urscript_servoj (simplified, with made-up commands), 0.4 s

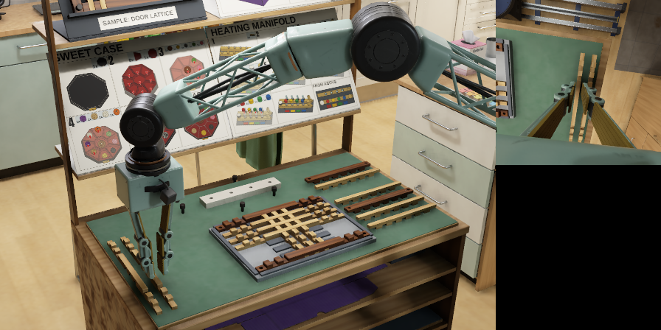R joints -57 59 57 0 64 57, 583 862 70, 0 0 -100, 0 100 0, 18. Torso joints 87. Base. Camera -620 1306 950, 78 -43 -45, -49 -87 0
servoj([-1.0010, 1.0306, 0.9866, -0.0005, 1.1231, 1.0035])
rq_move(229)
set_torso([0.087])
set_base([0.000, 0.000, 0.0000])

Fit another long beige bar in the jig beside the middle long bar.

servoj([-1.0010, 1.0516, 1.0024, -0.0004, 1.0872, 1.0031])
set_base([0.000, 0.000, -0.0001])
